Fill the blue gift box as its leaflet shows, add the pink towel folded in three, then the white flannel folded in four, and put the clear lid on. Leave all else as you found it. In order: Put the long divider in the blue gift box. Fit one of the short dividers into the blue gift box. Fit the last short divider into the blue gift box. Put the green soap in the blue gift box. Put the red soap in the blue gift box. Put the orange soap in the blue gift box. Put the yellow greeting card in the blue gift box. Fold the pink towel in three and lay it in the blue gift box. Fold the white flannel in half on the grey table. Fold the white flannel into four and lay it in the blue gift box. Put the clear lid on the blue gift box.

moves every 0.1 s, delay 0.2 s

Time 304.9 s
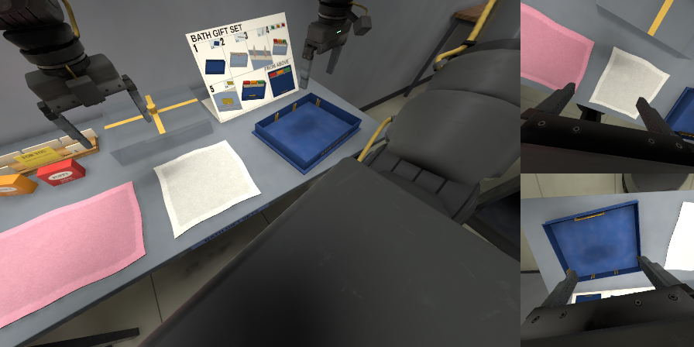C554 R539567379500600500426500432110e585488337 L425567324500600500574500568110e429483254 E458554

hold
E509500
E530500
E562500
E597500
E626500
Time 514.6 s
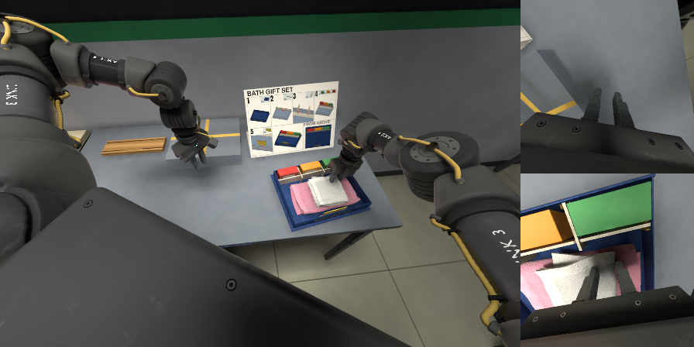C554 R579663358500600500596500528025e579566300 L445631352500600500444500417022e392537342 E525554

hold
hold
hold
R500500500
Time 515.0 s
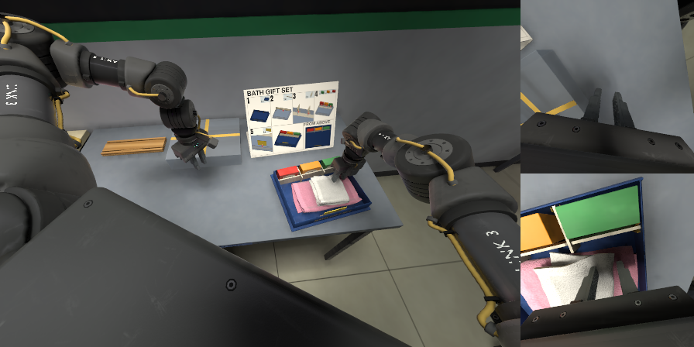C554 R582663359500600500596500528034e578568300 L445631352500600500444500417022e391537342 E525554

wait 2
R500493500 L499501507500498500534
R500484499 L497502517500495500500
R501471499 L494504532500490500500
R503462496 L492506544500486500500
R508460487 L490507552500483500500
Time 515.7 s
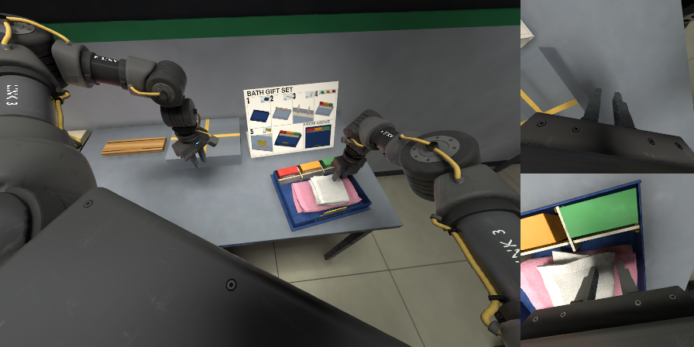C554 R582660359500600500596500528034e580565300 L445632355500600500447500415022e392537342 E525554

R513466475 L489507554500482500500
R519477462 L490507555501482500500e519503511
R523486454 L491507555501482500500e524502513
R525492449 L490507555501482500500
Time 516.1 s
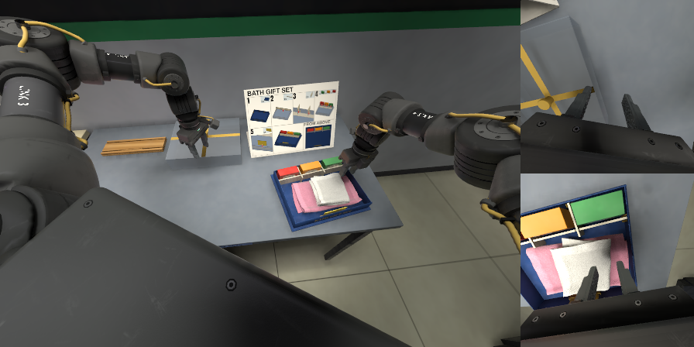C554 R585646354500600501596499528034e594550297 L441635374500600499466499406056e396539344 E525554

R525494449 L490507555501483500500
R525495448 L489507554501483501500e536520516
R525495449 L490507550501484501500e542521516
R526495448 L493506537500487500500
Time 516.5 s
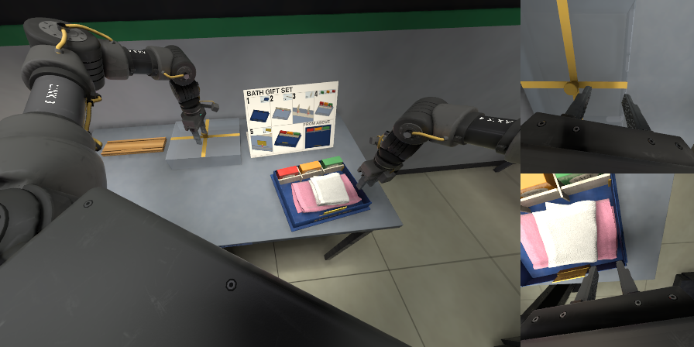C554 R594641335500600501596499528034e616543285 L436638397501600499490500400056e406542350 E525554

R526494449 L497502523501493500500
R526495447 L498501511501497501500
R525493448 L499500505501498500500
R524493449499500500500 L499500503
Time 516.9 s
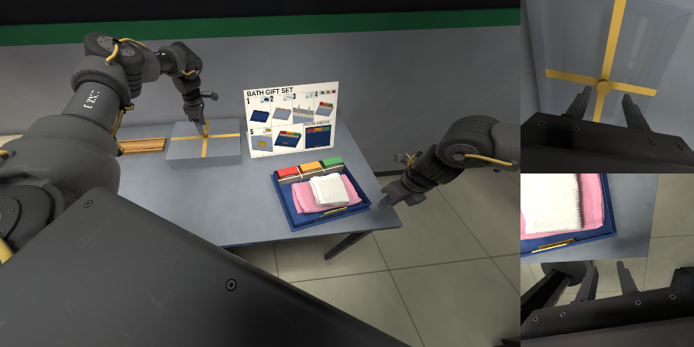C554 R604639314500600501596500528034e633540269 L433640412501600499508499400056e421549355 E525554

R524494449 L499501502500499500500
R525494449
R526494449 L500500500
R524494451e516497448
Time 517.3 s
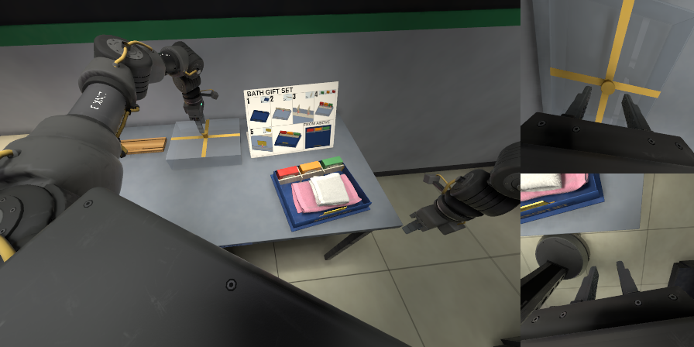C554 R614636294500600501596500528034e645538250 L433640414501600500510500400056e423550356 E525554

R522494455
R516496467
R509498480
R505499491
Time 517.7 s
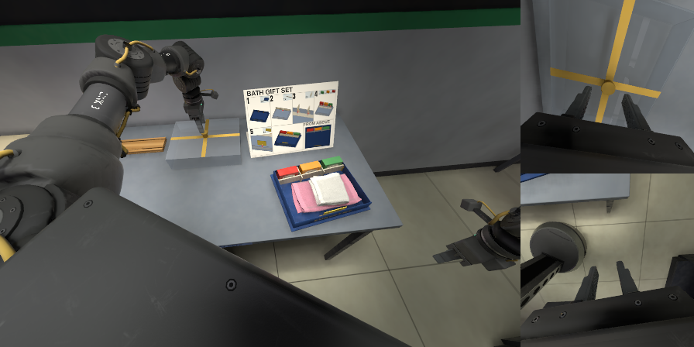C554 R624634275500600501596500528034e652537229 L433640414500600500510500400056e423550356 E525554

R503499496
R502499498
R501500497
hold
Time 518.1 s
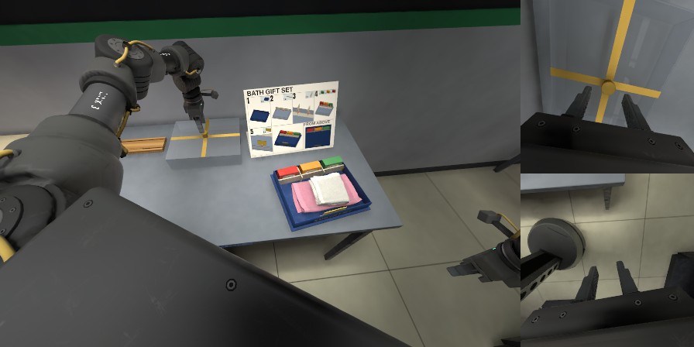C554 R627633269500600500596500528034e654538221 L433640414500600500510500400056e423550356 E525554

hold
hold
L501506499
L501512498
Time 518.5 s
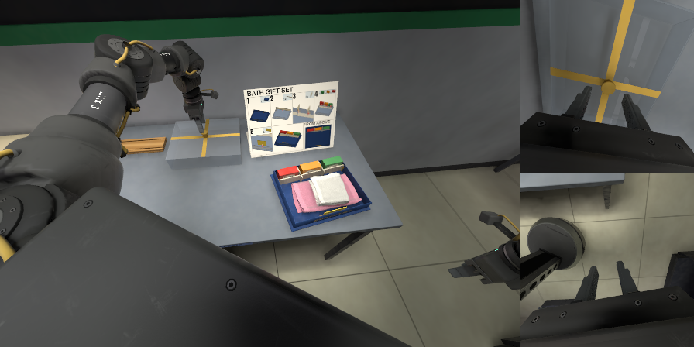C554 R627633268500600500596500528034e654538221 L433640414500600500510500400056e423550356 E525554

L501520498
L500524500
L500523500
L500517500
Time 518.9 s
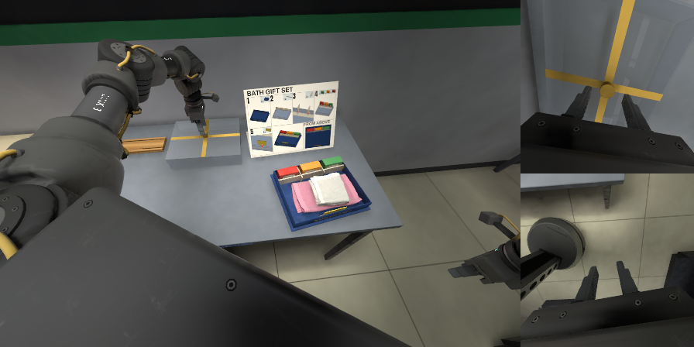C554 R627633268500600500596500528034e654538221 L434644413500600500510500400056e424552356 E525554

L500508500
R500499500 L500503500
hold
hold
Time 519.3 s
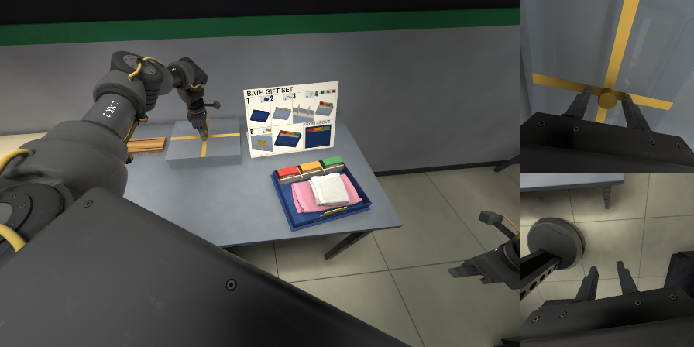C554 R627633268500600500596500528034e654538220 L433651413500600500510500400056e426558356 E525554

hold
L500499500500501500460
L500499500500501500460
L500499499500500500460
L500500499500500500460
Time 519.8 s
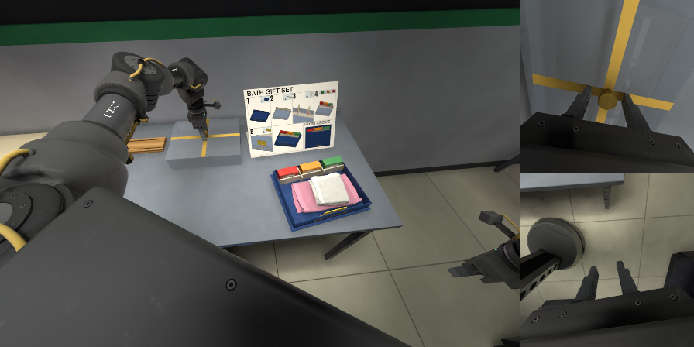C554 R627633268500600500596500528034e654538221 L434651413500600500509500400048e426558356 E525554

hold
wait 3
L500492500
L500483500
L500469501
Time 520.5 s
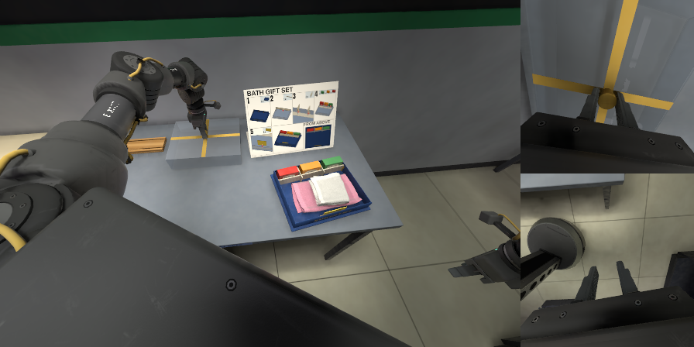C554 R627633268500600500596500528034e654538221 L434651413500600500509500400029e425558356 E525554

L500460498
L498458493
L494463485
L488474471500499500500e455476485
